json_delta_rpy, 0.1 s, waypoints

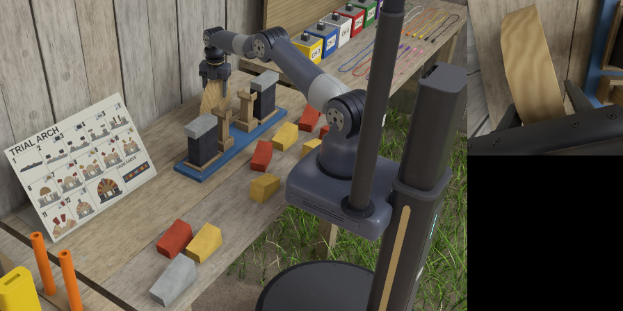R 706 -222 102, 0 0 -100, -94 -34 0, 64. Base. Camera -467 1276 1197, 47 -65 -59, -81 -59 1

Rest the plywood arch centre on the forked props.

{"arm": {"rotation": {"roll": -0.1, "pitch": 0.2, "yaw": -0.9}, "grip": 0.32}, "base": {"forward": 0.5, "left": -0.1, "turn_left": 0.0}}
